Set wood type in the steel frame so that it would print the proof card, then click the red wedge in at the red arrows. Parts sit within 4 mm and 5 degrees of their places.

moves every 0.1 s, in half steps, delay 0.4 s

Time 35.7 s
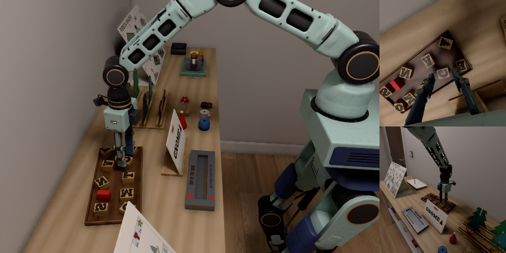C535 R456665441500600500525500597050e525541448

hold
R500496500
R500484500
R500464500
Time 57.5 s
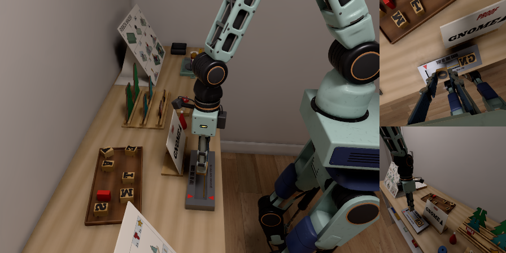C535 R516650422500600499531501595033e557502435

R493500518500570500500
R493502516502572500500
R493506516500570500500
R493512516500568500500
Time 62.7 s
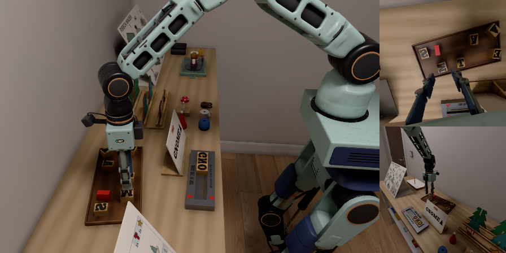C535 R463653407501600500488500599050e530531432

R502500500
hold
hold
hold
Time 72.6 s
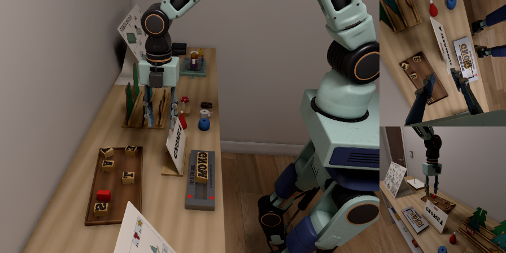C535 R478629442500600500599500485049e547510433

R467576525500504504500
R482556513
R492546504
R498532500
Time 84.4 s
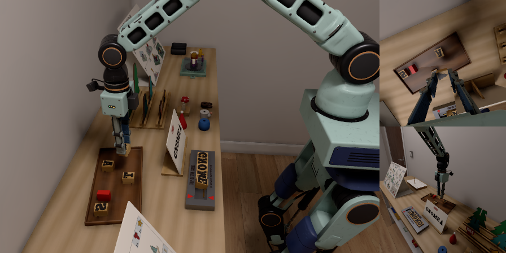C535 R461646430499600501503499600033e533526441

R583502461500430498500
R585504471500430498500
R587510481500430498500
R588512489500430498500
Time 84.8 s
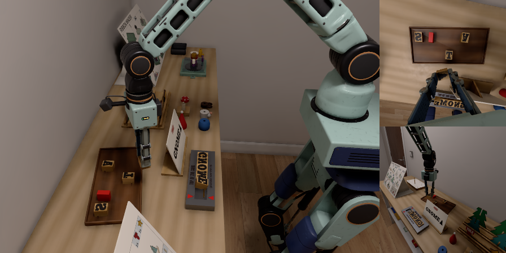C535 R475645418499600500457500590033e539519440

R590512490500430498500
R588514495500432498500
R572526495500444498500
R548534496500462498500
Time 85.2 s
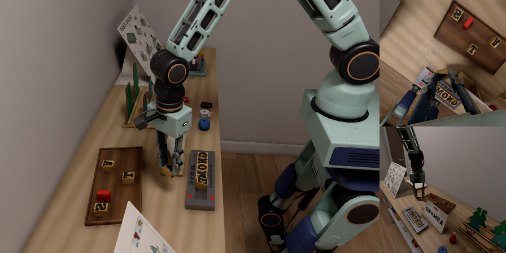C535 R497647412499600500413499549033e547510441

R524538499500480498500
R510534500
R502522500
hold
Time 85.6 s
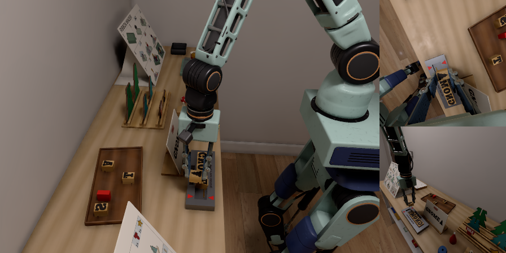C535 R511651410499600500401499512033e550508442

hold
hold
hold
R502504494
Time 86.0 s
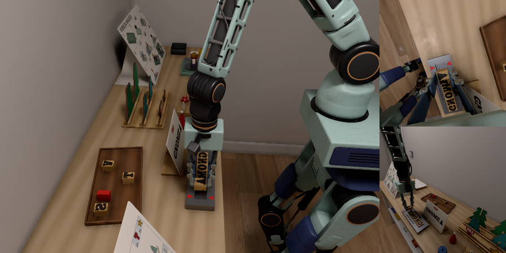C535 R513657410500600500400500507033e546511440

R504510488500498500500
R504516488
R502518494
hold
R500504500
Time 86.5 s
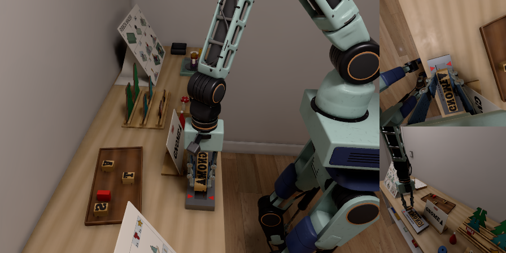C535 R514658409500600500400500507033e546512439

hold
hold
hold
hold
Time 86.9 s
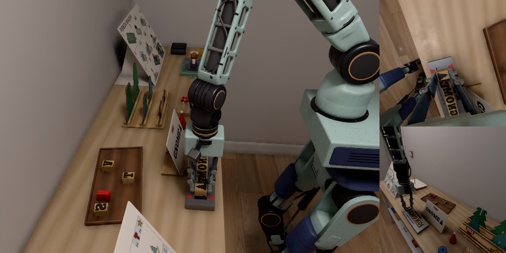C535 R514660408500600500400500506033e544513438

R502502500
R502510500
R500516500
R498518500
R500516500
hold
R500502500
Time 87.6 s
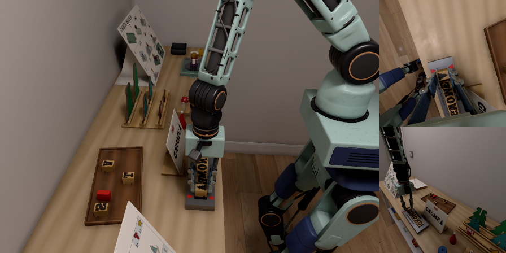C535 R514662408500600500400500506033e543514437

hold
hold
R502500500500500500512
hold
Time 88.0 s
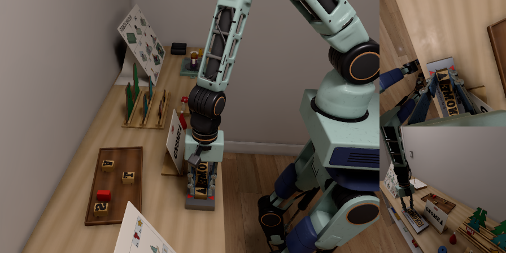C535 R514664408500600500400500506033e542515436

R500500500
hold
hold
R500498504500500504500
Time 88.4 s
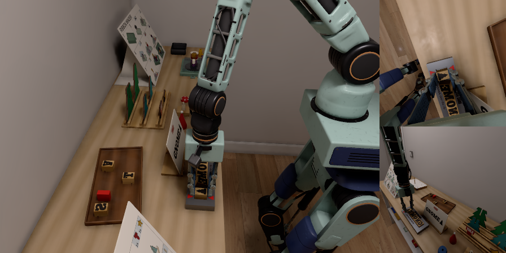C535 R514664408500600500400500506044e542515436

R502498510500500508500
R505496520501500516500
R507494526503500520500
R507492524503500520500
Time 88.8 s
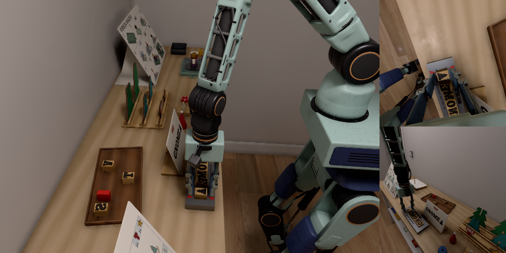C535 R514664408499600500400499506045e542515435

R507496520501500518500
R507498518501500516500
R505496514502502512500
R500496510502502508500
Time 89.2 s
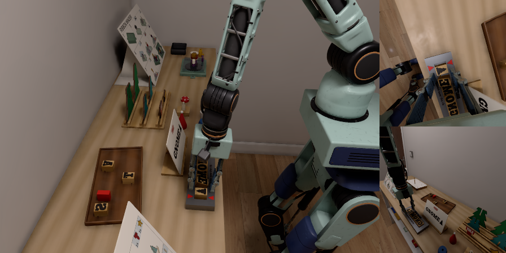C535 R515663413486599501401486506045e549510423

R498498508
hold
hold
hold
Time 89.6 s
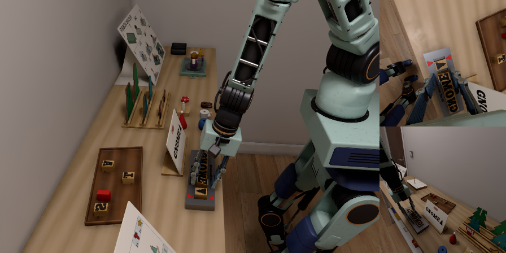C535 R516663416477597501403477506045e556510405

R500500502
R500500504500500500460
R500500504500500500460
R500500502500500500460
hold
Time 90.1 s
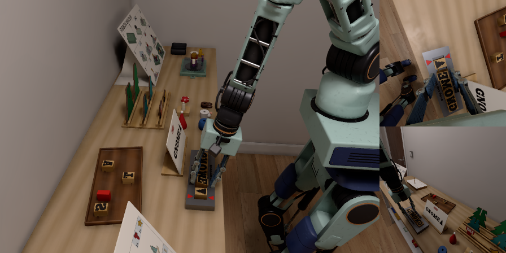C535 R516662417477597502403477506045e557510405

hold
R500500500500500500460
hold
hold
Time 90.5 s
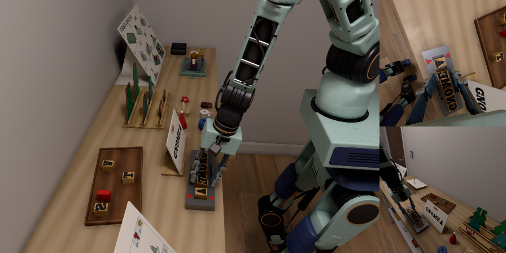C535 R516662417477597502403477506041e557510405

hold
R500492500
R500486498
R502490498500500496500
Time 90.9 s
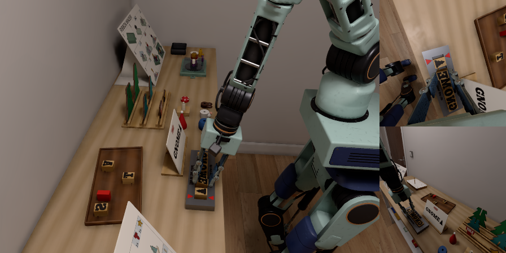C535 R516662417477597502403477506033e557510405

R498492498500500490500
R494496500500500488500
R492496500498498488500
R496500498497498486500
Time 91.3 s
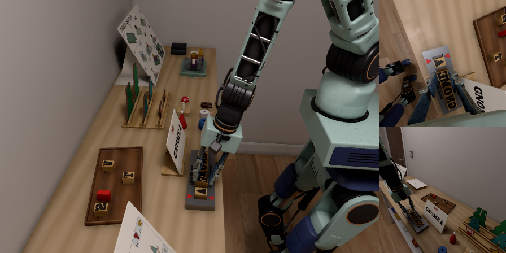C535 R517661417478598502403478506033e557508409

R496500498497500482500
R496500496497500480500
R498500496497500484500
R498502498500500488500
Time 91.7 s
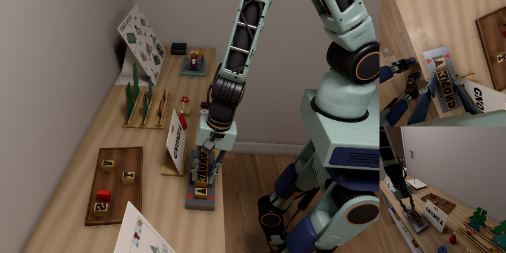C535 R515660417487599501401487506033e550508431

R500502498500500494500
R500500498
hold
hold
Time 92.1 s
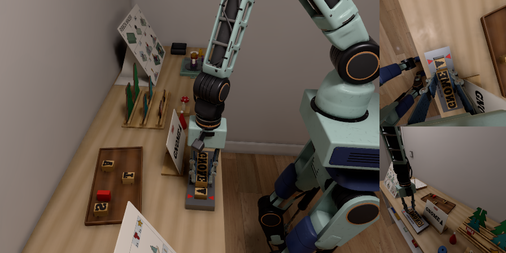C535 R515660416499600500400499506033e545512444

hold
R500506502
R500510502
R500514502
R500514500
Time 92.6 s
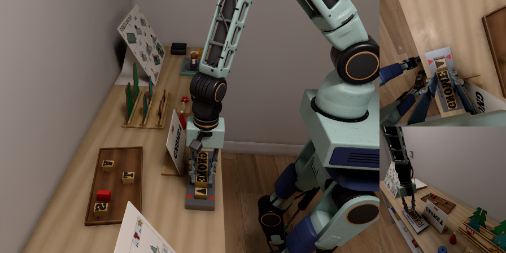C535 R515660416500600500400500506033e545512445

R500514498
R500514500
hold
hold
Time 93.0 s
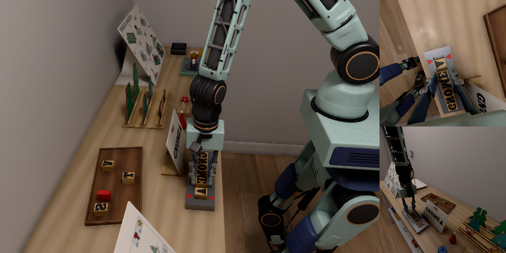C535 R515663416500600500400500506033e543514444

R500504504
R500504506
R500504508
R500504510
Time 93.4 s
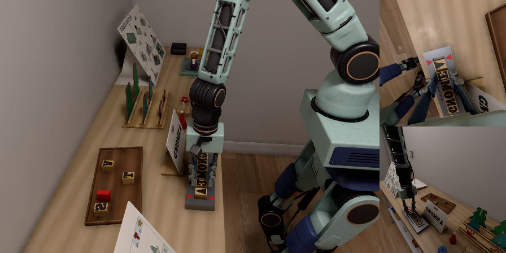C535 R515664416500600500400500506033e542515443

R500504510
hold
hold
hold
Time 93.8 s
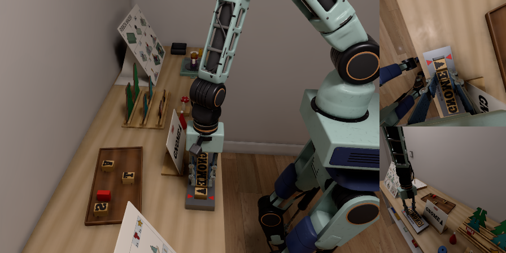C535 R515664417500600499400500506033e543515444

R500504504502500500511
R500502502
hold
R500500496
R500500490
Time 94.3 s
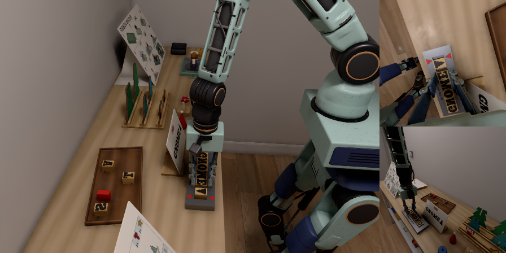C535 R515664417500600500400500506033e543515444

R497500480
R497500472
R499500470
R499500472
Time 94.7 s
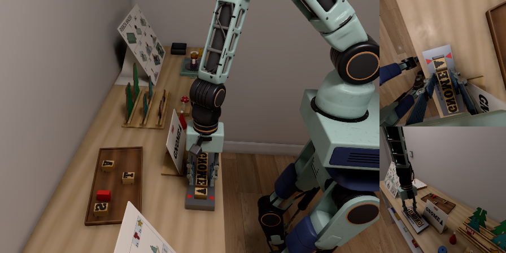C535 R515664417500600500400500506044e542515443

R499500476
R499500486
hold
hold
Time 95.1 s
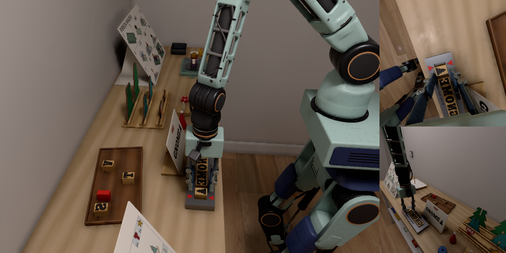C535 R514664411500600500400500506044e541516439

R500500500498500500460
R500500500500500500460
R500500502500500500460
R500500500500500500466
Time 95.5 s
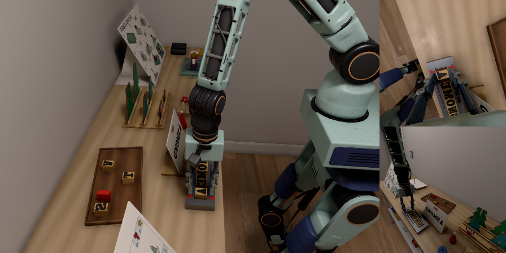C535 R514664409500600500400500506044e541516438

hold
R500500504
R500500510
R500500512
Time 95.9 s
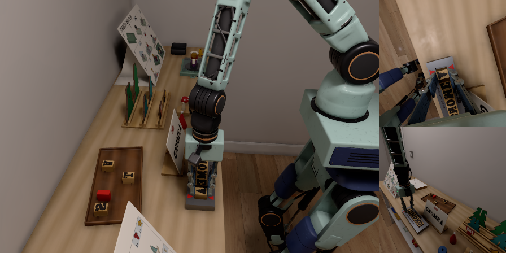C535 R514664409500600500400500506033e541516439

R500500512
hold
hold
hold
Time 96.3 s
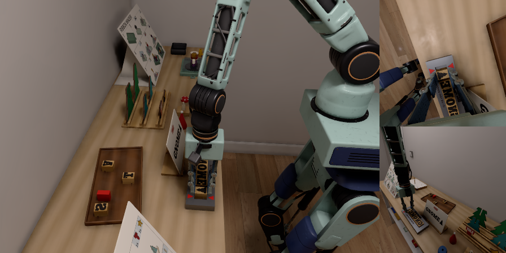C535 R514664410500600500400500506033e541516440

R500500504
R500500506
R500500506
R500500504
hold
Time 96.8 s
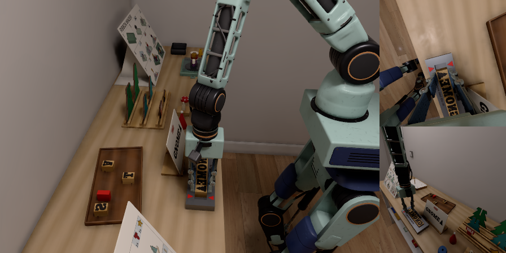C535 R514664411500600500400500506033e542516440

hold
R500500504500500500517
hold
hold
R502500504502500500500
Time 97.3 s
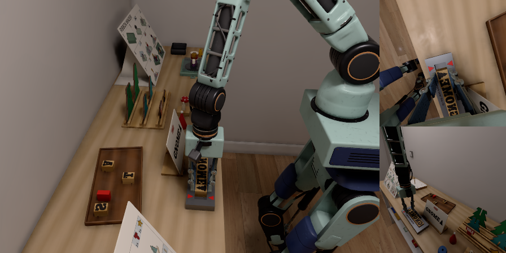C535 R514664412500600500400500506033e542515441

hold
hold
R500490500
R500472500
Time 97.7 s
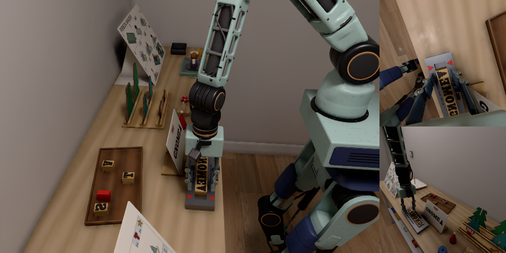C535 R514664412500600500400500507050e542515441

R490450498
R470432495500498500500
R436440491500496500500
R397468486500496500500
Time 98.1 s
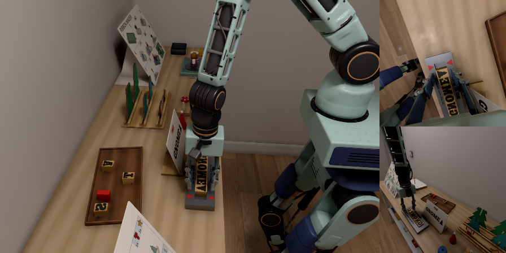C535 R514661412500600500400500507050e544513442

R375492483500496498500
R367498481500494498500
R367496481500494500500
R367496481500494502500e444576492
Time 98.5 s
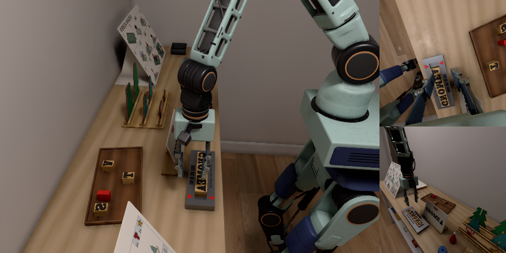C535 R504650411499600500400499505050e547510446

R371498481
R369496481498496504500
R389504484500494504500
R416518489
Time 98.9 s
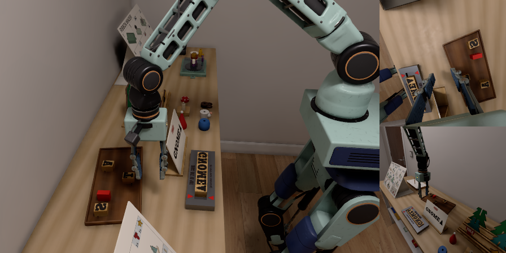C535 R472649407501600500400501500050e532528446

R450532492500498502500
R476536497
R492530498
R498514500500500504500
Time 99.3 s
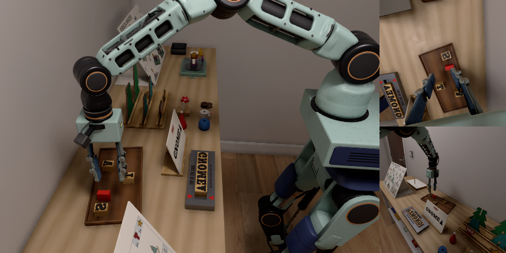C535 R451649404501600500400501497050e524543441

hold
hold
hold
hold
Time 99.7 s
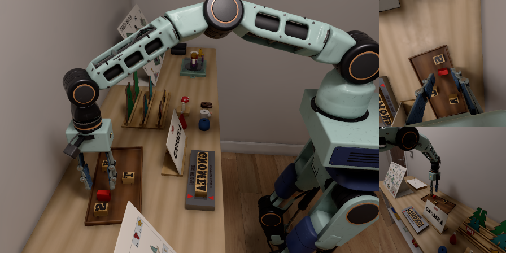C535 R446656404501600500400501496050e520554437

R502510500500502500500
R502520498500504500500
R502530498500504500500
R500532498500504500500
R500532500
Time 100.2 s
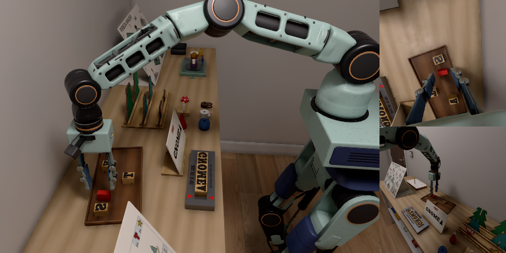C535 R446656404500600500400500497050e520553437

R500524500500500500460
R500512500500500500460
R500504498500500500460
R500500498500500500462
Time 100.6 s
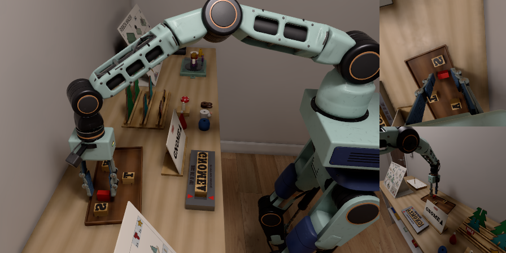C535 R446663403500600500400500500050e519557436

hold
hold
R500496500
R500484500
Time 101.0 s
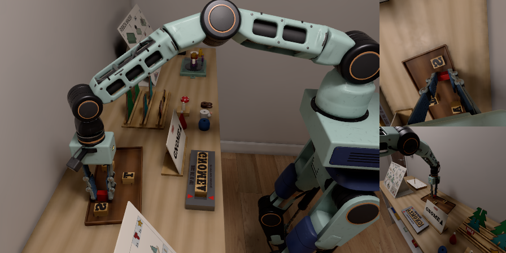C535 R446665403500600500400500500033e519558436

R500466500
R502438502
R512420502
R548434500500502500500
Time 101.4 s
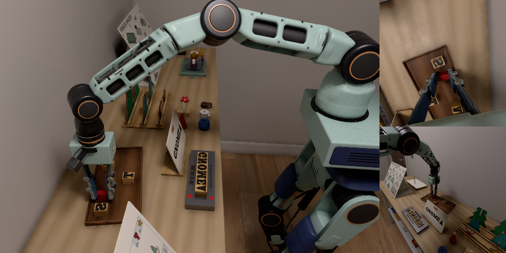C535 R446664403500600500400500499033e519558436

R588464503e538408539
R612486504500504498500
R618496503500504498500
R620500503500504498500
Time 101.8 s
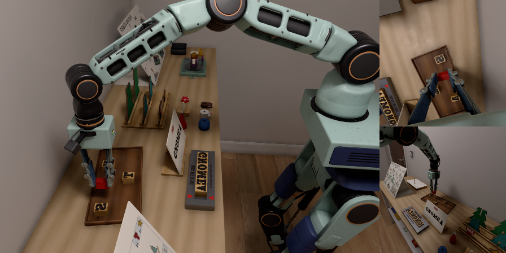C535 R450649403499600500400499500033e523544439

R620502503500504498500
R618502503500504496500
R618502501500504496500
R616502501500504498500
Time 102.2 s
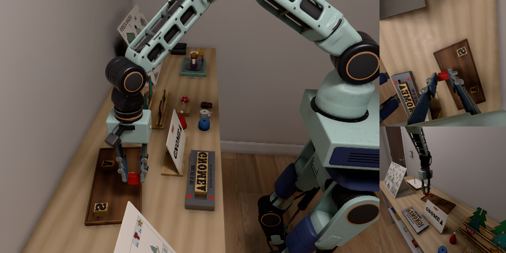C535 R476648404498600500400498503033e534525444

R608504502
R578516501502502498500
R548528500
R522534499
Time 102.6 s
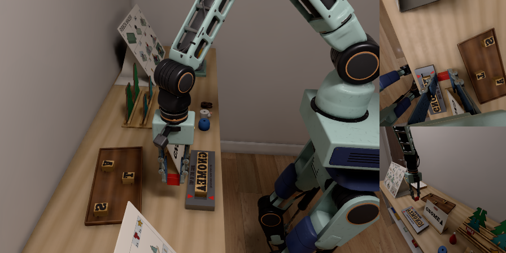C535 R498648404499600500400499506033e542515444

R508532500
R502520500
R498506500
hold
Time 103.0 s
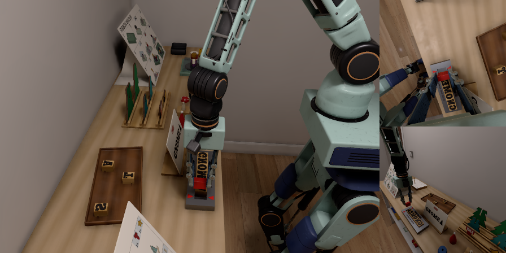C535 R513653404500600500400500507033e547510440

hold
hold
R500502498
R502506498
R502512500
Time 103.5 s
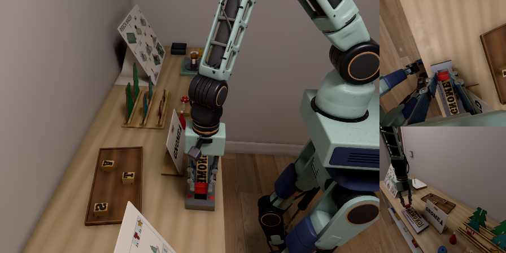C535 R514655404500600500400500507033e546511439

R502514502
R500516502
R500516502
R500518500
R500520500
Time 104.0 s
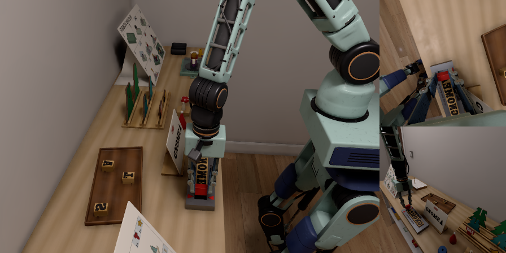C535 R514657404500600500400500507033e545512438

R498514500
hold
hold
R500504500
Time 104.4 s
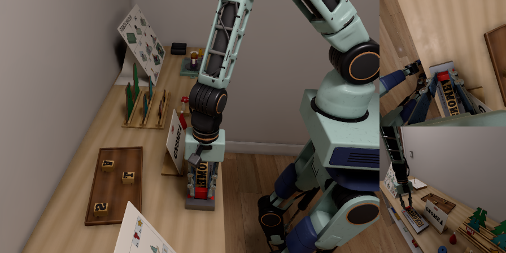C535 R514662404500600500400500507033e542515436

R500512500
R500514500
R500516502
R500520504
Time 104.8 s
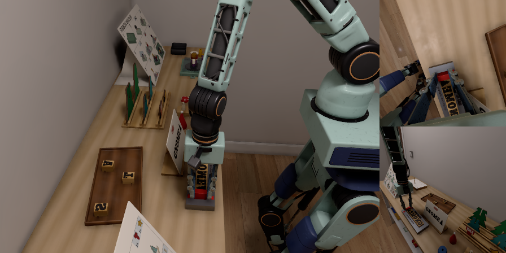C535 R514663404500600500400500507033e542515436

R500526504
hold
hold
hold
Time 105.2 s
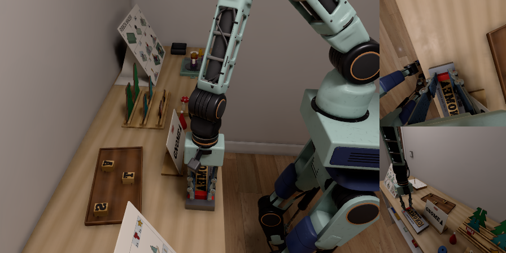C535 R514663404500600501400500507033e541516435

R500518504
R500510504
R500504504e496504512
R500498504e497500514
R500496504e498498508
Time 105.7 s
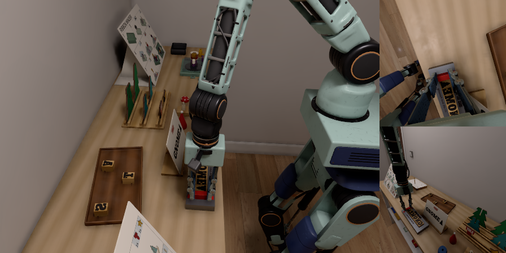C535 R514664404499600500400499507033e541516435

Re500498506
hold
hold
R500496504500500498517
